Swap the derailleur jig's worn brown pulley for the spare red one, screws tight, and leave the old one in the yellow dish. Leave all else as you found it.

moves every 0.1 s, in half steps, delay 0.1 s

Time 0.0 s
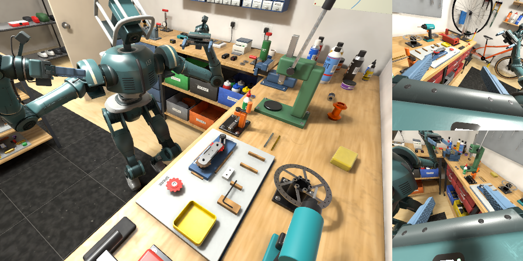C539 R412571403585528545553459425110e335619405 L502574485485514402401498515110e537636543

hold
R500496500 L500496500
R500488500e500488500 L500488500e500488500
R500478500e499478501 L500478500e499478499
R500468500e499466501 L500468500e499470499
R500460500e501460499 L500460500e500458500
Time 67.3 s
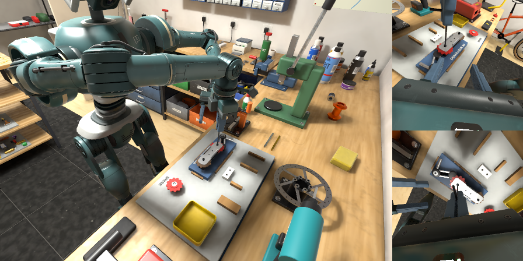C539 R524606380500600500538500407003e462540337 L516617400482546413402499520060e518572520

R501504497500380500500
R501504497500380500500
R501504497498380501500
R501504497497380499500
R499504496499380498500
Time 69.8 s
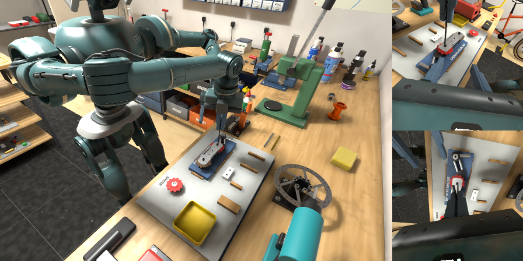C539 R524605380500600500594500467003e462542336 L516617400482546413402499520060e518572520

R500500500500618500500
R500500500500618500500
R500500500500616500500
R500500500502616499500
R500500500500618500500e497476509
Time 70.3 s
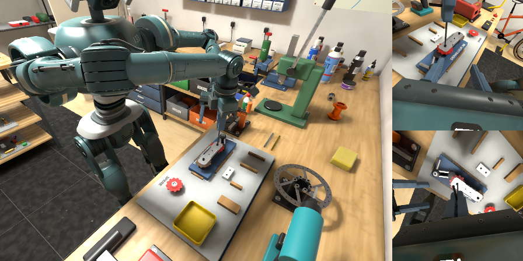C539 R524605379500600500512500401003e462539338 L516617400482546413402499520060e518572520

R500498500500618500500
R500500500500618500500
R500500500500618500500
R500500500500618500500
R498498501502618499500
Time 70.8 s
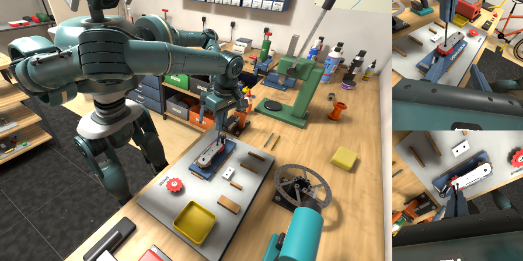C539 R524605379500600500416500445003e461533341 L516617400482546413402499520060e518572520

R498500501502618499500
R500500500500610500500
R500504500500568500500
R500508500500524500500
R500510500
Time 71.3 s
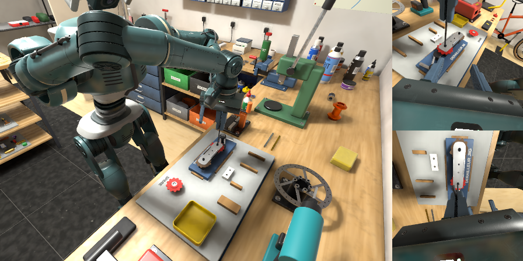C539 R524605379500600500407500536003e461528344 L516617400482546413402499520060e518572520

R500508500
hold
hold
R500504500500450500500e501506497
R502504499500402500500
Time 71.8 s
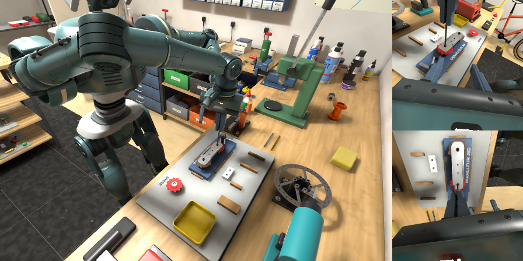C539 R523606379500600500406500534003e461529344 L516617400482546413402499520060e518572520

R502504499498384501500
R502504499498382501500
R500504500500380500500
R499504498500380500500
R499504498500380500500
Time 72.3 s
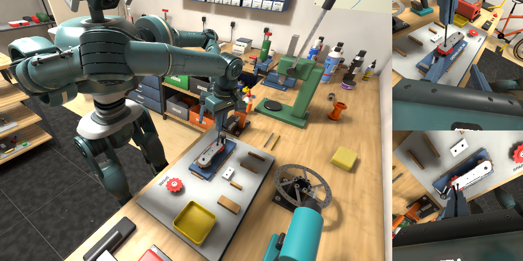C539 R524606380500600500426500433003e462534340 L516617400482546413402499520060e518572520

R501504497498380501500
R501504497498380501500
R501504497498380501500
R499504498500382500500
R499504498500380500500e501512494
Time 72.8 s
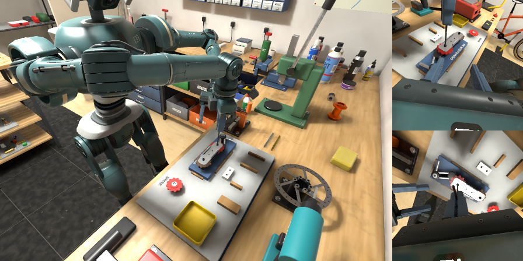C539 R524606380500600500528500404003e462540338 L516617400482546413402499520060e518572520

R499504498497382499500
R501504497497380499500
R501504497498380501500
R501504497498382501500
R501504497498380501500
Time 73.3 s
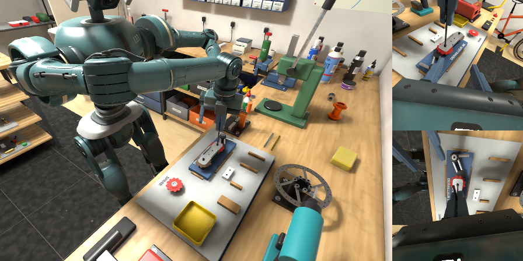C539 R524606380500600500598500482003e462543336 L516617400482546413402499520060e518572520

R499504496500380500500
R499504496500380500500
R501504497498382501500
R501504497497382499500
R501504497497380499500
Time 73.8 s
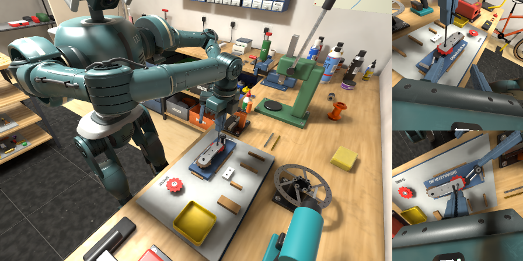C539 R523606380500600500560500580003e463547335 L516617400482546413402499520060e518572520

R501504497500380500500e502506499
R501504497498390501500
R501496497498430501500
R502490499500482500500
R502490499500544500500
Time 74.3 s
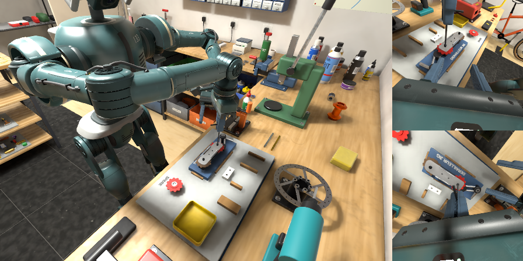C539 R523606380500600500479500598003e463549335 L516617400482546413402499520060e518572520

R500494500499592498500
R498500501499614498500
R500500500500618500500
R500500500502618499500
R500500500502618499500e501484504
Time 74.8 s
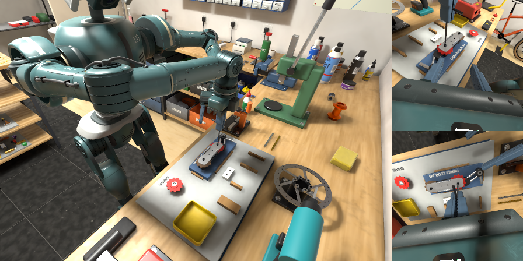C539 R524604379500600500564500577003e463547335 L516617400482546413402499520060e518572520

R500500500502618499500
R501500502500618500500
R500500500500616500500
R500500500502618499500
R500500500502618499500
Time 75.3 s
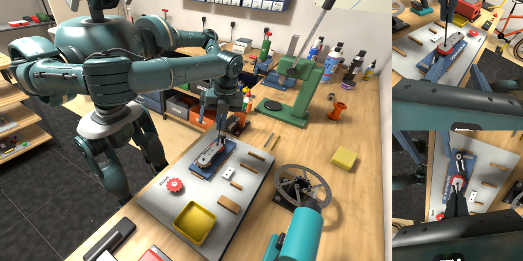C539 R523605380500600500597500478003e462543336 L516617400482546413402499520060e518572520

R502498499500618500500e498480508
R502498499500616500500
R500500500500618500500
R498500501500618500500
R500500500500618500500
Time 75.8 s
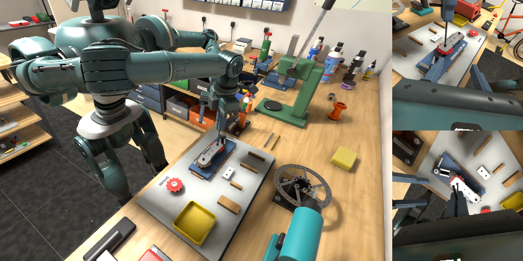C539 R524605379500600500523500403003e462539338 L516617400482546413402499520060e518572520

R500500500502618499500
R500500500502616499500e497476509
R500500500500618500500
R500498500500618500500
R500498500500618500500
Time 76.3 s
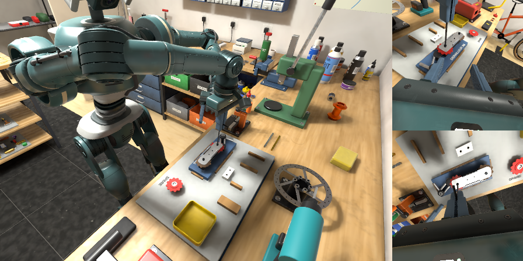C539 R524605379500600500423500436003e461533340 L516617400482546413402499520060e518572520

R500500500500618500500
R500500500500618500500
R498500501500610500500
R500504500502568499500
R500508500500524500500
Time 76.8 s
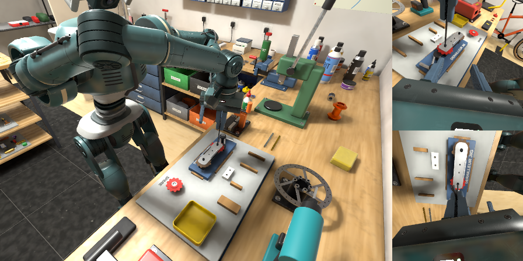C539 R523605379500600500406500534003e461528344 L516617400482546413402499520060e518572520

R500510500500504500500
R500508500
R500506500
hold
hold
R500504500500454500500
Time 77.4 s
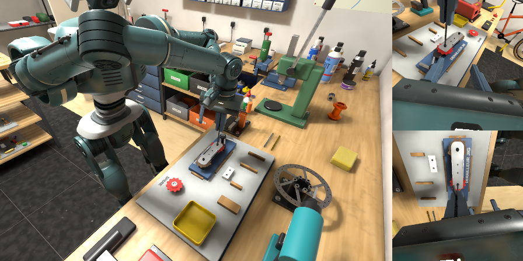C539 R523606379500600500408500538003e461528344 L516617400482546413402499520060e518572520

R500504500500408500500
R502504499500390500500
R502504499498388501500
R500504500498388501500
R500504500500388500500e500516490
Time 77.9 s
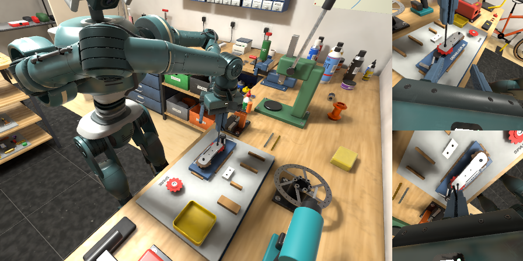C539 R524606380500600500410500456003e461532341 L516617400482546413402499520060e518572520

R501504497500388500500
R501504497500388500500
R501504497498388501500
R499504498498390501500
R499504498498390501500
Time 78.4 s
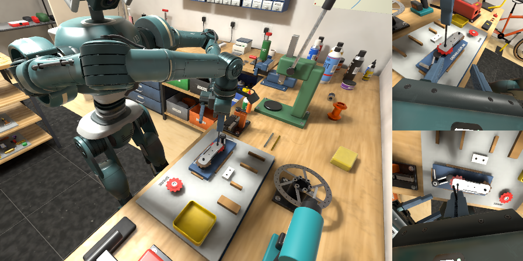C539 R524606380500600500492500400003e462537339 L516617400482546413402499520060e518572520

R499504498498390501500
R501504497498388501500
R501504497500388500500
R501504497500390500500
R501504497498388501500e501508497
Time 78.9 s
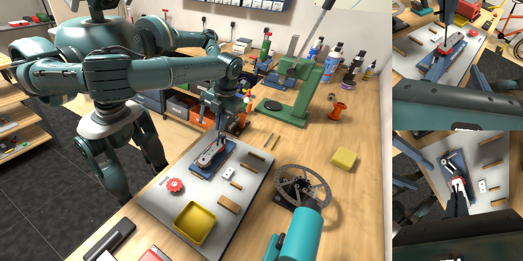C539 R524606380500600500581500442003e462542337 L516617400482546413402499520060e518572520

R501504497497388499500
R501504497497388499500
R501504497500390500500
R501504497500390500500
R501504497498390501500
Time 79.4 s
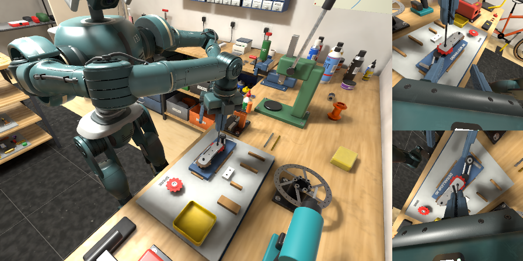C539 R523606380500600500592500540003e462545336 L516617400482546413402499520060e518572520

R501504497497388499500
R501504497500388500500
R501504497500388500500
R501504497498390501500
R501502497498396501500
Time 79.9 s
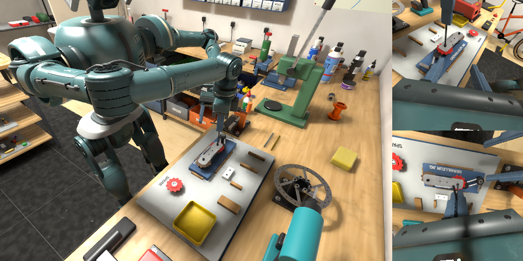C539 R523606380500600500512500599003e463548335 L516617400482546413402499520060e518572520

R501494497500434500500
R499484498500476500500
R500484500
hold
hold
